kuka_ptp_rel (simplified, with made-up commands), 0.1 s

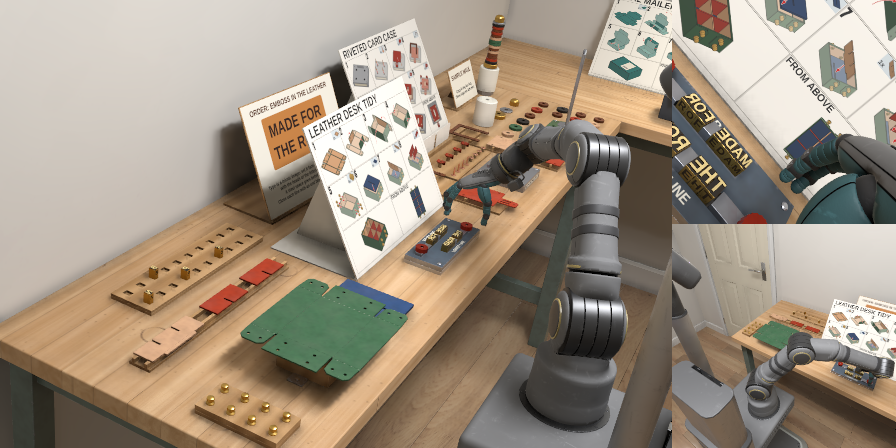R joints 64 30 6 84 37 53 -82, 396 -375 53, 0 0 -100, 100 6 0, 67, tips 12 2 104, 17 81 106, 3 81 105. Torso joints 404. Base. Camera -92 1316 887, 37 -81 -46, -87 -47 12

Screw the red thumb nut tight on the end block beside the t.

PTP_REL {A1 0.35, A2 1.56, A3 0.47, A4 -2.31, A5 -0.65, A6 2.71, A7 -2.15}
GRIP(45.2)
SET_thumb({thumb_x 0.0, thumb_y 3.9, thumb_z 0.2})
SET_index({index_x 0.0, index_y -4.0, index_z 0.4})
SET_middle({middle_x 0.0, middle_y -4.4, middle_z 0.0})
